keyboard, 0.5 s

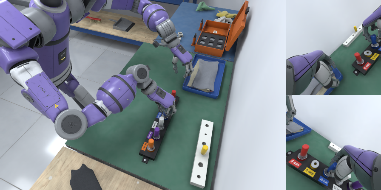R 96 667 530, 8 100 0, 92 -7 -39, 12, tips 15 34 124, 24 62 125, 6 60 125, -10 43 56. L 186 629 737, 6 100 -4, -78 7 62, 35, tips 15 -22 124, 24 -72 125, 6 -72 125, -10 -40 66. Base. Camera 731, 0 73 68, 100 0 0

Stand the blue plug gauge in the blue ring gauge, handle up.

R> f4 x12 L> x1
